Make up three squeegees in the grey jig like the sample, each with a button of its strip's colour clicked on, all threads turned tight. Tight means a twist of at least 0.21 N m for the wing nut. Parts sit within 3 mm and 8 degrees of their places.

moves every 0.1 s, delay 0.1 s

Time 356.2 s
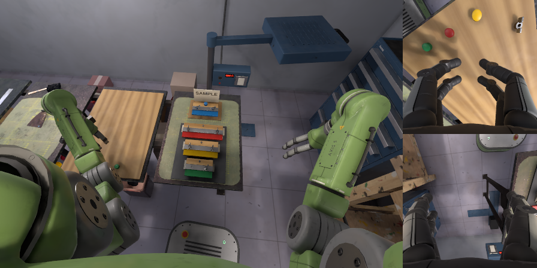C558 R597642319500600500401500517126t518426647i518574647m482574647r482426647e563605255 L387671349501600499417501556031t518523646i518477647m482476646r482523647e433622287

L447509497501487501500
L450509497501487501500
L458509497500489502500
L467506497500492502500
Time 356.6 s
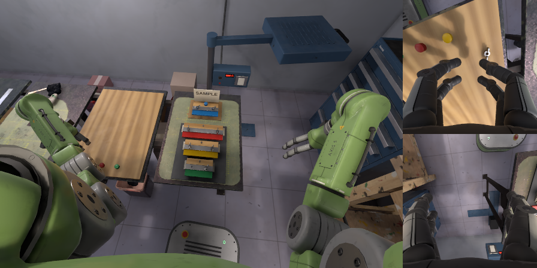C558 R597642319500600500401500517126t518426647i518574647m482574647r482426647e564605255 L365675347501600500408501540031t518523646i518477647m482477646r482523647e420617292

L477504498500495501500
L486502499501496501500
L493501499
hold
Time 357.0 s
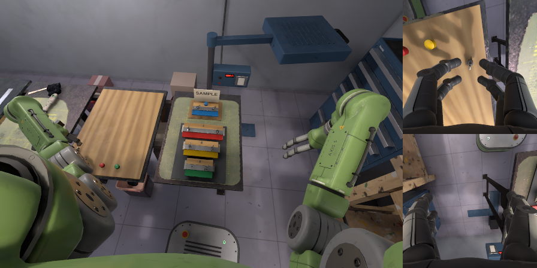C558 R597642319500600500401500517126t518426647i518574647m482574647r482426647e564605255 L356677347501600500406501533031t518523646i518477647m482477646r482523647e413613294

hold
hold
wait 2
L502499499
hold
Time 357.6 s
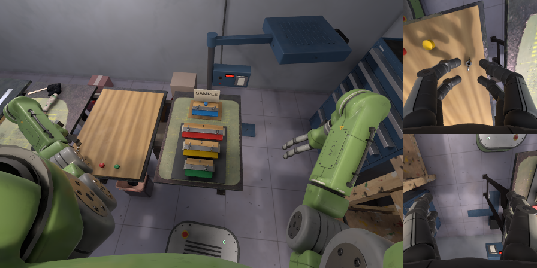C558 R597642319500600500401500517126t518426647i518574647m482574647r482426647e564605255 L356677347500600500405500533031t518523646i518477647m482477646r482523647e413613294

L502498499
hold
hold
L501502499500502500500t500499500i500502500m500501500r500498500
